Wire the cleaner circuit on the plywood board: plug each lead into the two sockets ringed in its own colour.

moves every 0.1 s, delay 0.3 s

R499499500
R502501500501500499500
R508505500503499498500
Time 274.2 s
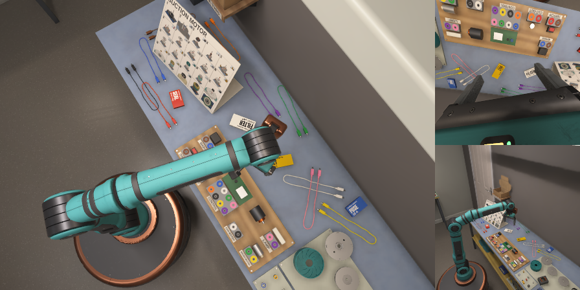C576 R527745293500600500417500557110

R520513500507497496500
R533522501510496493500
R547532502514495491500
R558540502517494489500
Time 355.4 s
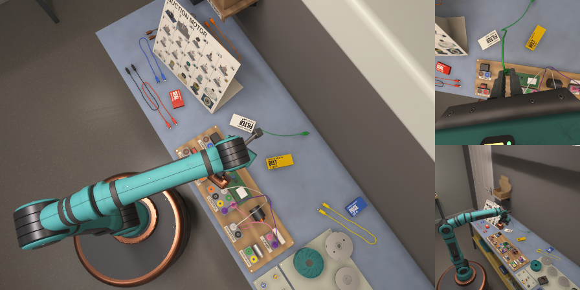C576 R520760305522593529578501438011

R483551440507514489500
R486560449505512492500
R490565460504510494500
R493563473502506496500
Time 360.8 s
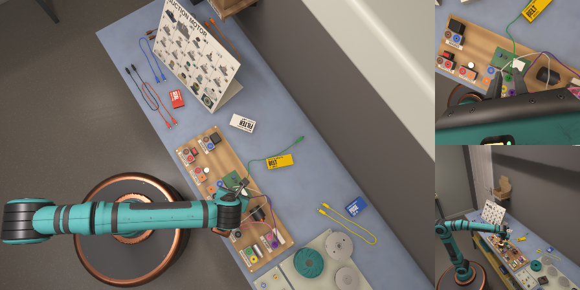C576 R517788275511593534596499471024

R547502536479451494500
R548503537480451491500
R548504537481452488500
R548505537483452484500
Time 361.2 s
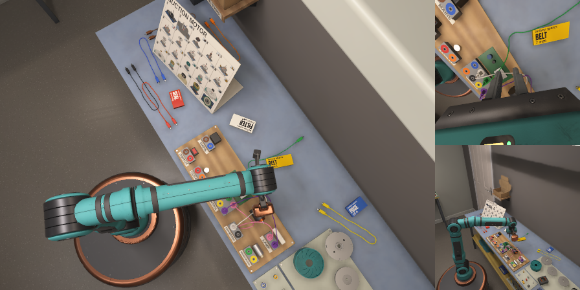C576 R533788287497599510596500528024

R549506538486451482500
R549506539488451480500
R549507539491451478500
R547508539494452477500
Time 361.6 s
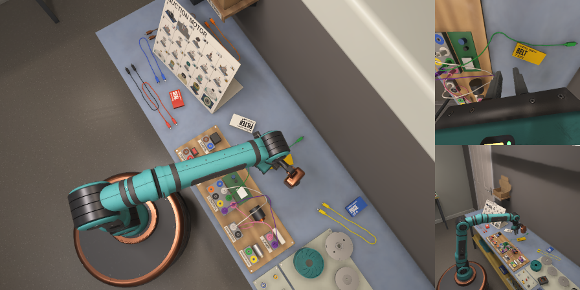C576 R549790299511599490565500576024

R546509538498453476500
R545509538501455477500
R541509534504458478500
R536509531506462481500
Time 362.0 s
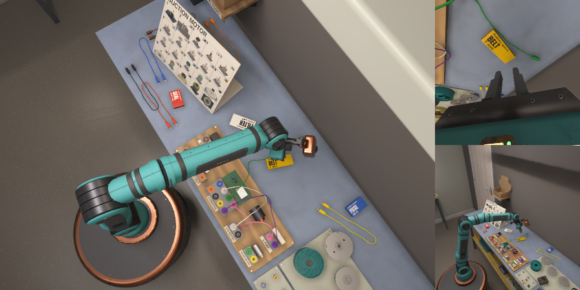C576 R566792313540592494513501599024

R531509526507467483500
R527511523508472486500
R523513518507478488500
R518514513507483491500
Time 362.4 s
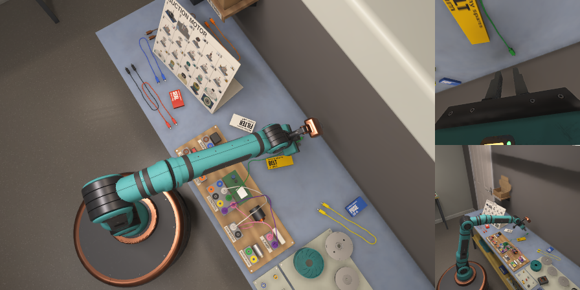C576 R580796325556580521465501594024

R512515508505488494500
R507514504504492496500
R502511502
hold
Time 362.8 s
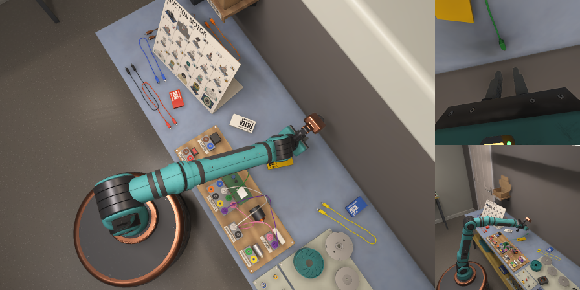C576 R588801332558571541442500581024

hold
hold
R499500500
R498508499500501500500
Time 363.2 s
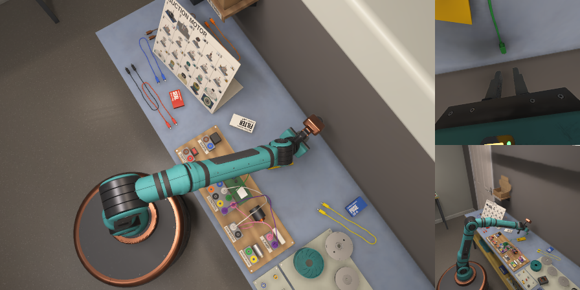C576 R589805332557568546438500578024

R498518499
R497526498500502500500
R497529498500502500500
R496526498500502500500
R497520499
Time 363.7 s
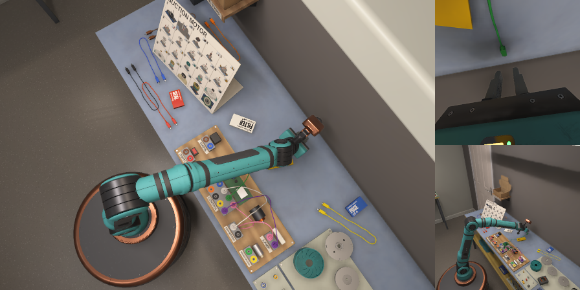C576 R589808332558568545438500579024

R498513500
R499507500
hold
hold
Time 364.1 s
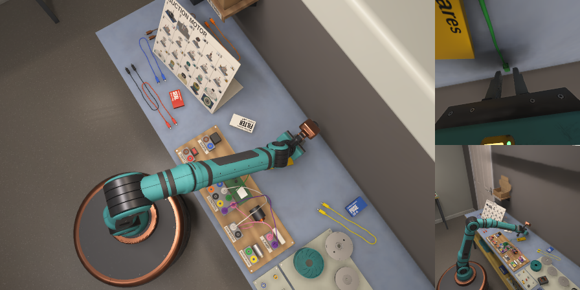C576 R588817332558568544440500580024

hold
R499500500500500500476
hold
hold
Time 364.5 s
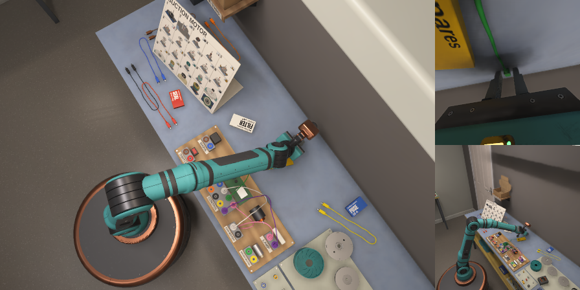C576 R588819332559568544440500580024

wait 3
R498492500
R498484498499501501500
R496471494498505502500
R494462489497509504500
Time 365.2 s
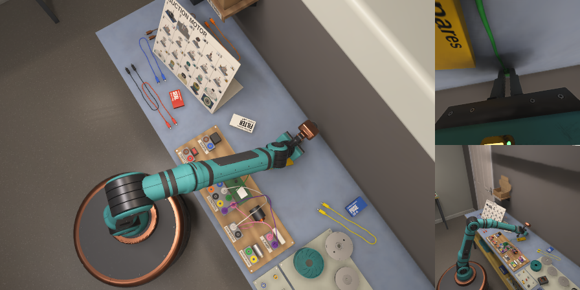C576 R588819332559568544440500580011

R490458482496514506500
R487458476496518508500
R485460468495524511500
R482460461494530514500
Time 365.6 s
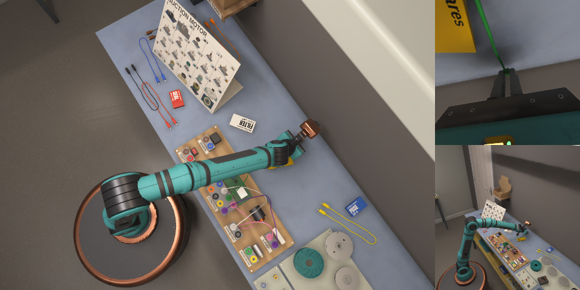C576 R587812330559570540444500583011

R480461455494535517500
R477461450495540519500
R475463448498542521500
R474466446501544522500
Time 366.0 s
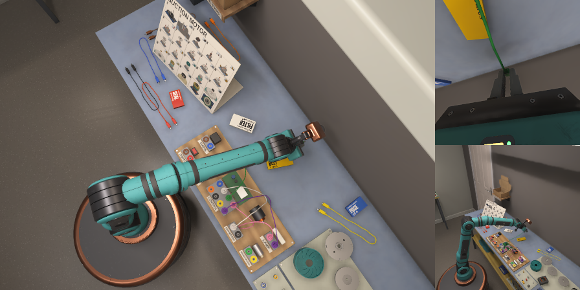C576 R583799321558579522465499594011

R473471445504545523500
R472475445506546522500
R471479445509546522500
R471481445512546520500
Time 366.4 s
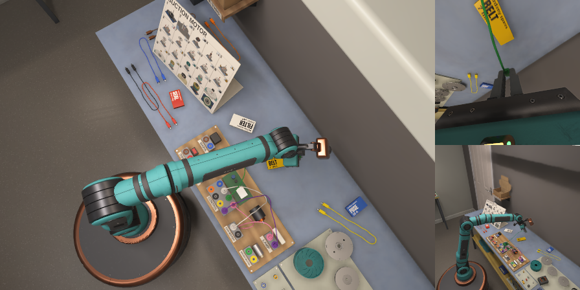C576 R576787304542591496512499599011

R470484444515546518500
R470487444517546516500
R469490445519546513500
R470492445521546511500
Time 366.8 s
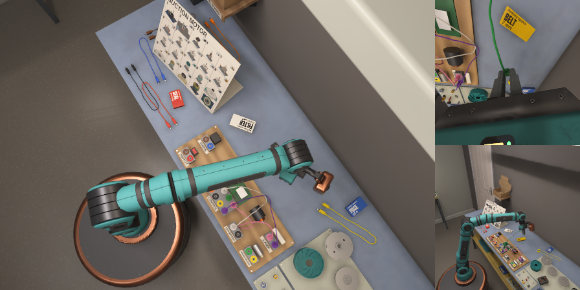C576 R567779286514598490561499579011

R469495445522545507500
R469496445522545504500
R468499445521544501500
R468500445521544498500
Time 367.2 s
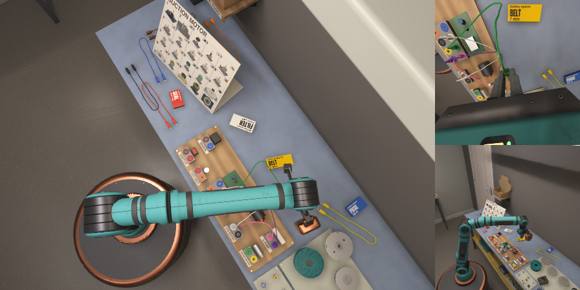C576 R557776267498600509593499536011

R468504445520543496500
R467507445519543493500
R467513446517542491500
R467519446515541489500
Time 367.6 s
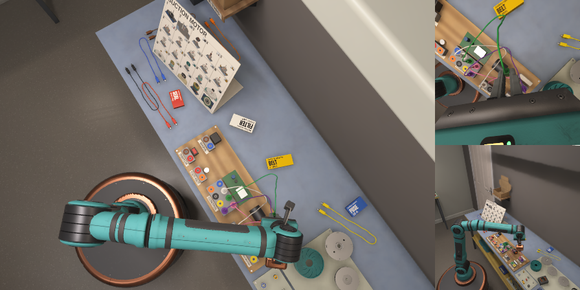C576 R547776248506594534599499484011

R470531451513537489500
R474542458510532490500
R481550469506523492500
R488552480503515495500
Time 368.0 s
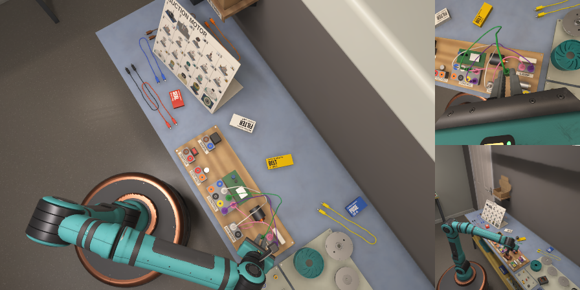C576 R537780230534583544579500439011

R493544490
R496533496500503499500
R497519499
hold
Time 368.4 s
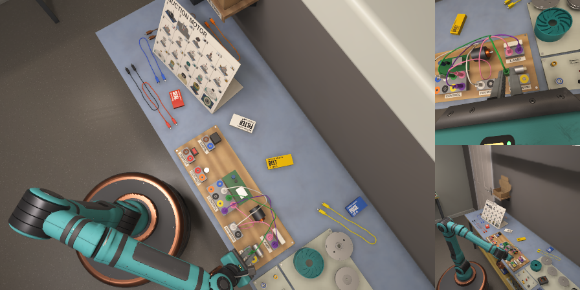C576 R530795218555574538556500417011

R499502500
hold
hold
hold
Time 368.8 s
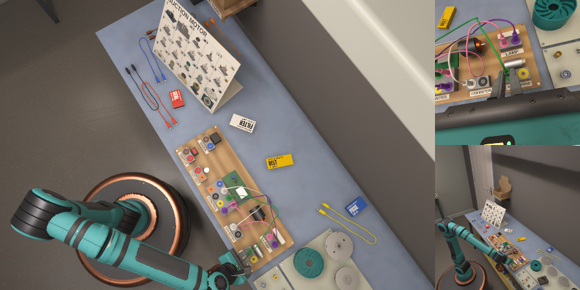C576 R529804217557574537554500416011

R499502499
R499506499
R499508499
R498508499
R498506500
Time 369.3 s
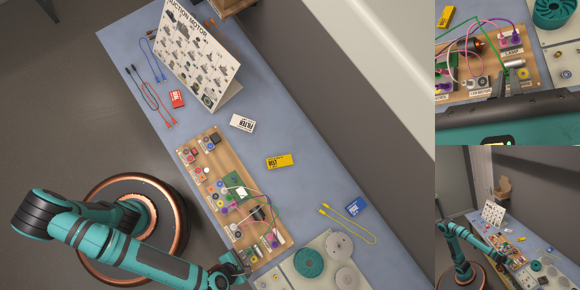C576 R529805217557574537554500416011

R498506500
R499507500
R499508500
R500509500
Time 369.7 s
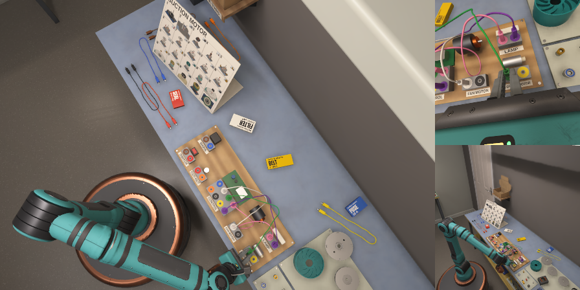C576 R529808216557574537554500416011

R500511501
R500511501
R500511501
R500507501500500501500
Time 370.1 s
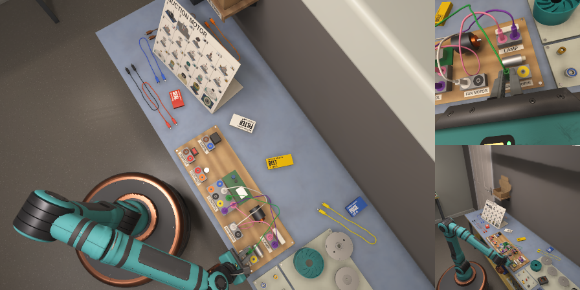C576 R529809216558573537554500416011

hold
hold
R500502501500500501500
R499498500500500500500
R499497500
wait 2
R499497500500500499513
hold
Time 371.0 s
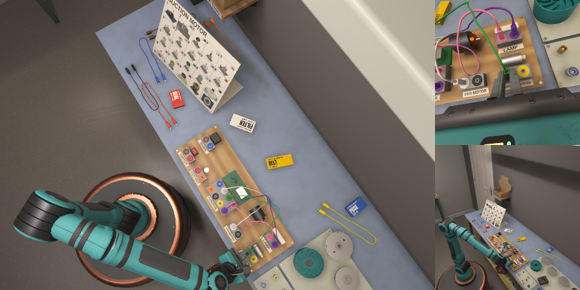C576 R529810216558573537554500416011

hold
hold
R497496499
R493490496501499500500
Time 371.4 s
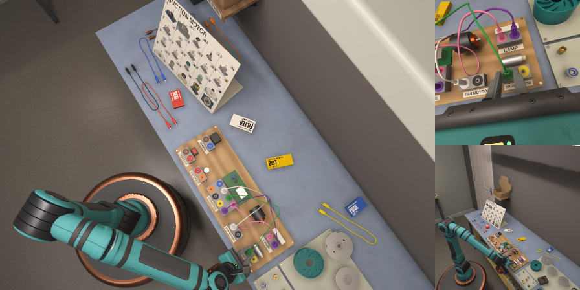C576 R529810216558573537554499416024

R488479493500496501500
R484468490499491502500
R487462492497482504500
R495462496495471506500
R507468501492460507500
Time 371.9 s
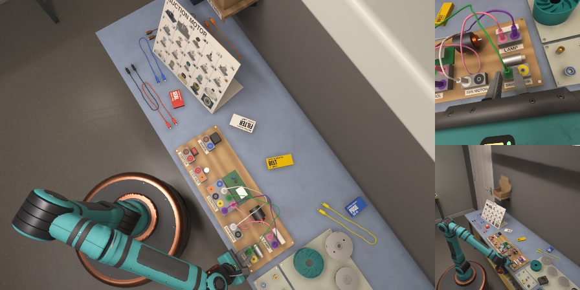C576 R528808215558572538555500416024

R518474507490452507500
R525481511488447507500
R530486515487445505500
R532489517486445503500
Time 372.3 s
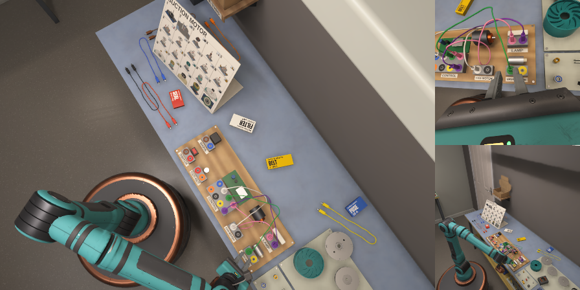C576 R525795214541578547576499435024

R533492518486445500500
R534494518486445498500
R535496519487445496500
R537497520487445493500
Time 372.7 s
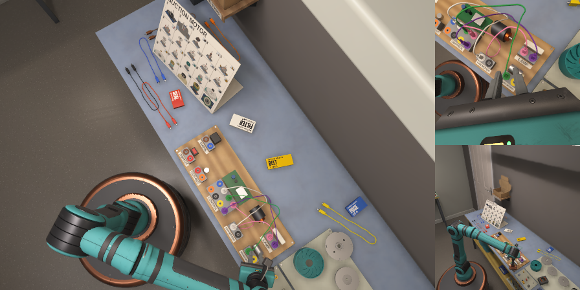C576 R535790218505587549600499492024

R537498520489445491500
R537499520490445489500
R536500521492446488500
R536501521494446487500
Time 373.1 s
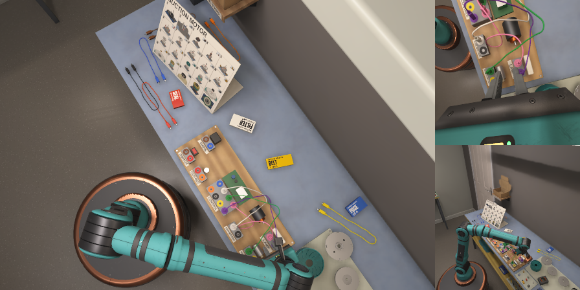C576 R547789224482594528584500554024

R536501522496446486500
R536502521499446485500
R536503522501446485500
R535503521503447485500
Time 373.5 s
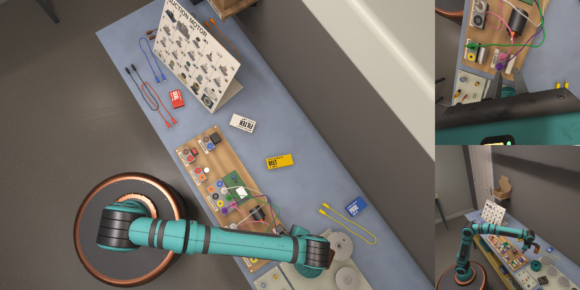C576 R560789232484598506535500594024

R534503521505448486500
R533503521507449487500
R533504521509449489500
R532504521511449490500
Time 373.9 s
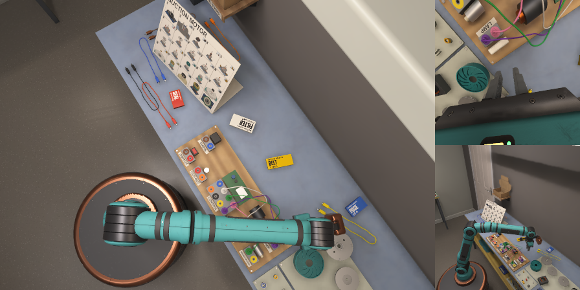C576 R572790239499600500472500596024

R532505520512449491500
R531505520513449493500
R532506520514448495500
R532507519515448498500
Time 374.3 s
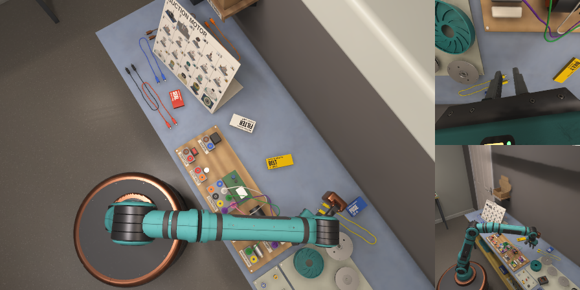C576 R584792246509599511423500563024

R532508519515447500500
R531510518515448502500
R529511518514450504500
R526514515512456505500
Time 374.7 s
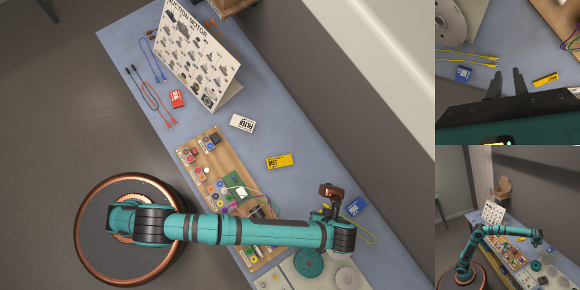C576 R595794253502595530400500508024

R521517512509463505500
R515518509506473504500
R508517506504483503500
R503513503502491502500
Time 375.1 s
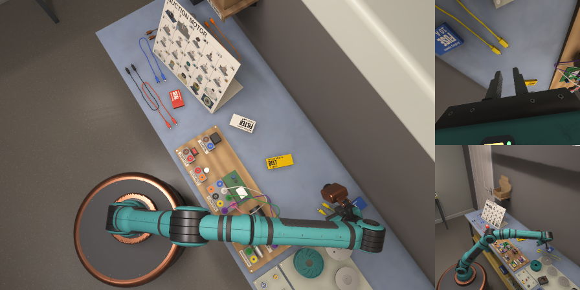C576 R606798260478589539413500451024

R500507500
hold
hold
R499499500
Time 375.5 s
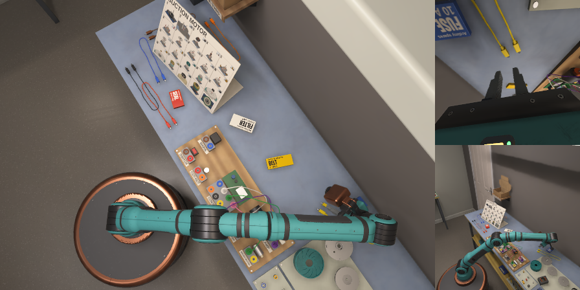C576 R610805262465586537428501431024

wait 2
R500508500
R500518500
R501527500
R501529500
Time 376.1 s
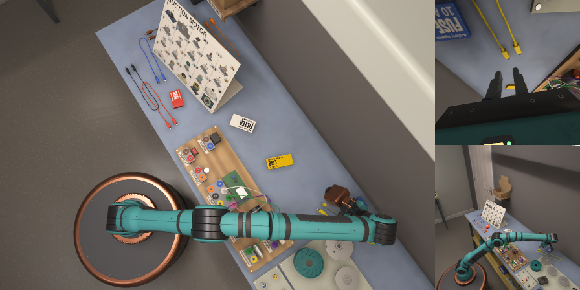C576 R610806262464586537429500430024

R500525500
R499520500
R499512500
R499506500
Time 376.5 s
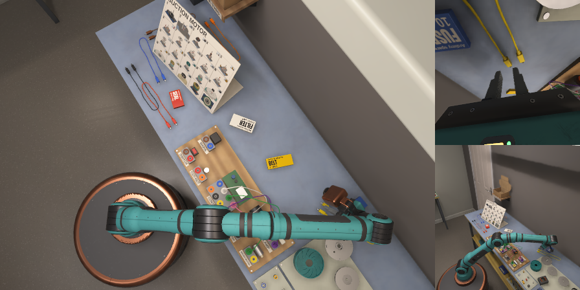C576 R611814262464586537429500430024

hold
hold
R499499500
R499499500500500500476
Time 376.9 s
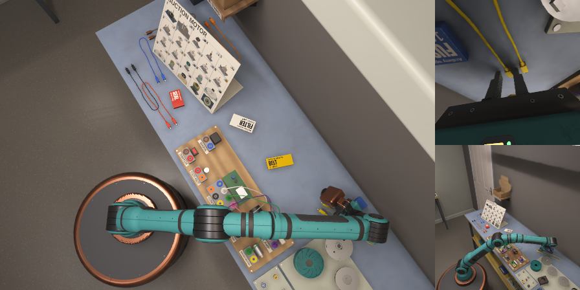C576 R611819262464586537429500430024

hold
hold
hold
hold
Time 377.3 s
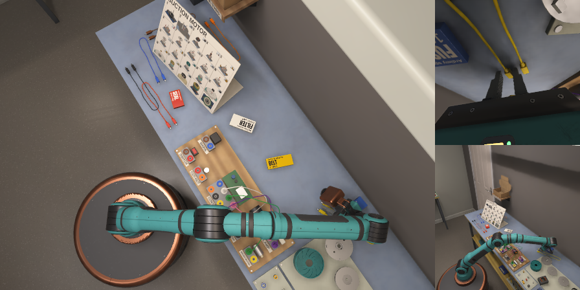C576 R611820262464586537429500430011

hold
R499492499
R500483498499502500500
R503468493498508499500
R507456488497516497500
R512449479495527496500
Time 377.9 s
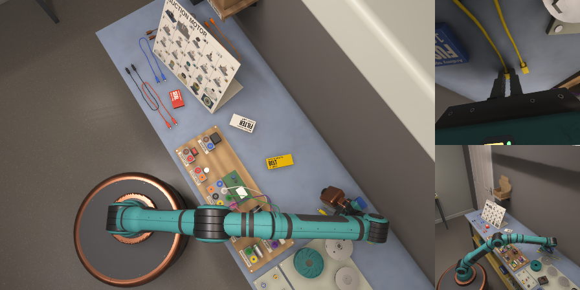C576 R611819262464586537429500430011

R516449472493536495500
R518452467491544496500
R516456466490547496500
R511459469489549497500
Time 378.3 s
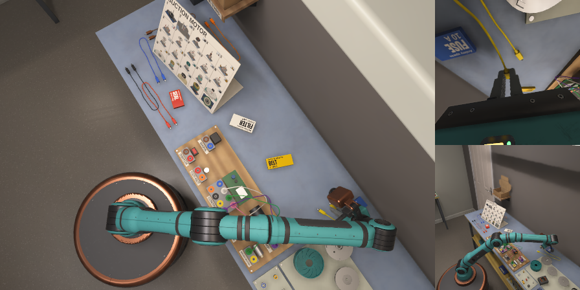C576 R614805258474588539416499446011

R505462471488550498500
R498463476488550500500
R492465482488550502500
R485467491488549504500
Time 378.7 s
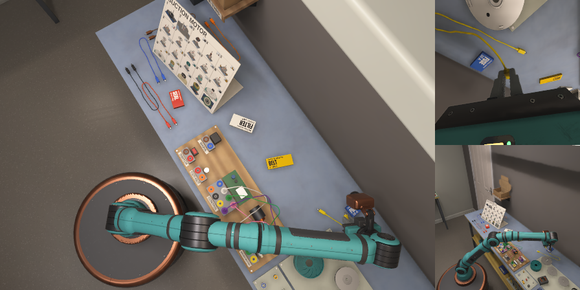C576 R620791247498593536400499498011

R481468499489549506500
R476469508490548508500
R473471516491547509500
R470472523492547510500
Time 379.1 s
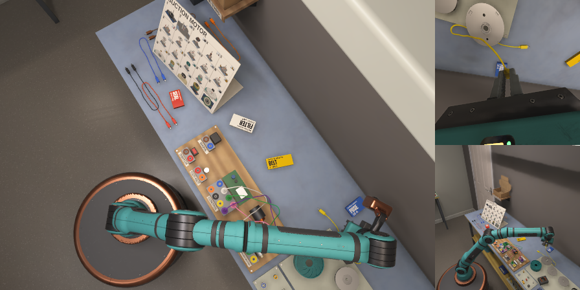C576 R617780241512597520415499553011

R467473527494547511500
R465474529496547513500
R465476530498546514500
R465478530499546515500
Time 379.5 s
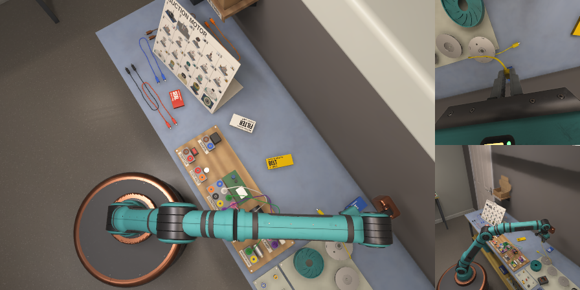C576 R609771247508600504456500590011

R464480530501546515500
R461483529504547516500
R460485526506547516500
R456489524509547516500
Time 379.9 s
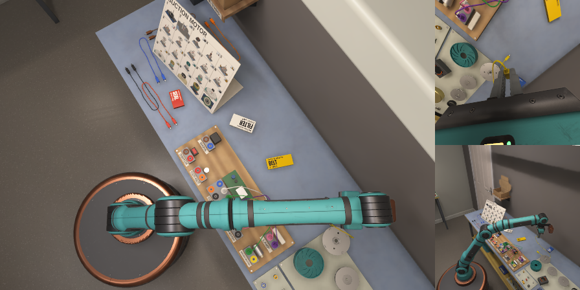C576 R597763257493600501510500600011

R452493522511546515500
R448498519513544513500
R445502516514542511500
R443506512515539509500
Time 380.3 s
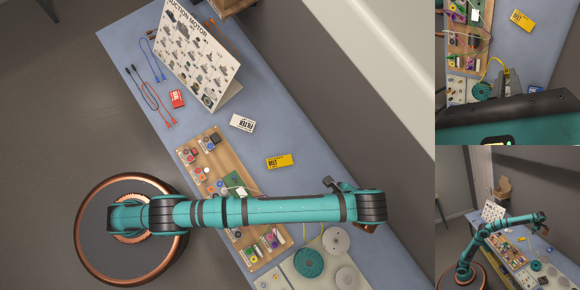C576 R584759266479597516560500580011

R442510509515537507500
R441512505515534505500
R441514503515532503500
R440515500515531502500
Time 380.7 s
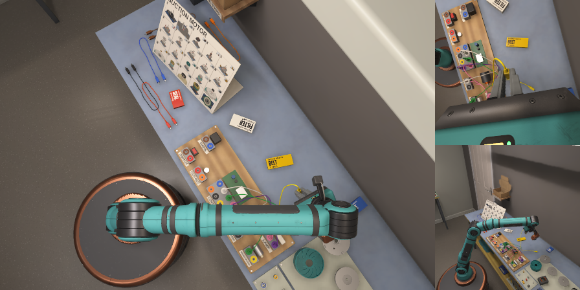C576 R566761271481589541591500542011

R439516498515530501500
R438517494515529500500
R438518492514528498500
R439521490513527497500
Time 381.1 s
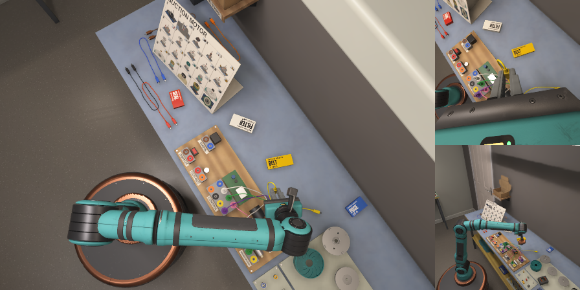C576 R546766272497579561600500505011

R440524489513527496500
R441530487512526495500
R444535487511524495500
R450544487509521495500
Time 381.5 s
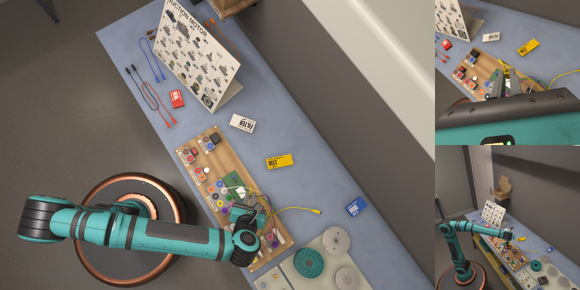C576 R526773269521567571596500472011

R459550489507517496500
R471552492505512497500
R482548494503508498500
R491538496
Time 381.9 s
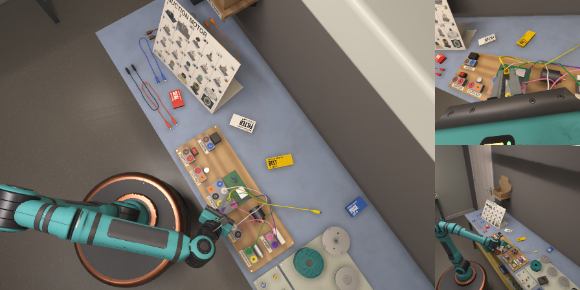C576 R508785265544555571585500447011

R495527498
R498514499
hold
hold
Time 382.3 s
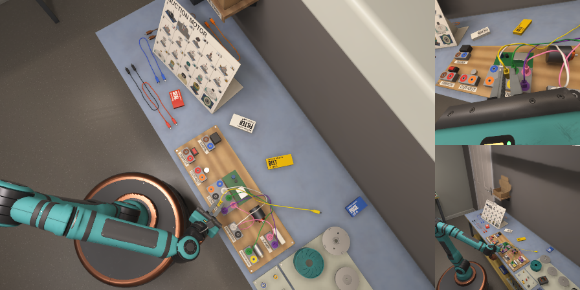C576 R502801263552551568579500439011

hold
R499503499
R499507499499500500500
R499510499
R499509499
